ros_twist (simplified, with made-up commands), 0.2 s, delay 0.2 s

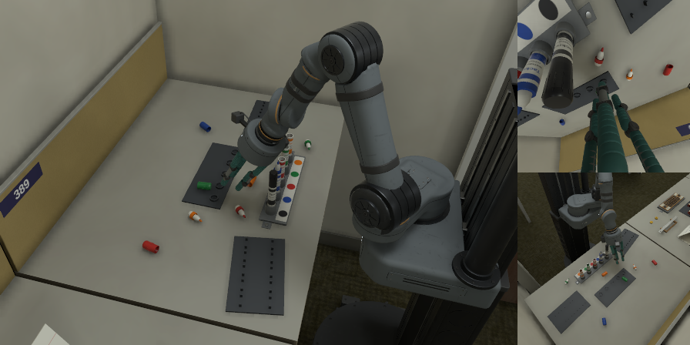R 500 -46 848, 44 -8 -89, -18 97 -17, 32. Base. Camera 223 851 1705, 17 -73 -66, -97 -26 3

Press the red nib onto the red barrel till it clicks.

twist: {linear: {x: -0.088, y: 0.075, z: -0.045}, angular: {x: -1.13, y: 0.27, z: 0.74}}
gripper: {position: 0.032}
cmd_vel: {linear: {x: 0.000, y: 0.000}, angular: {z: 0.00}}
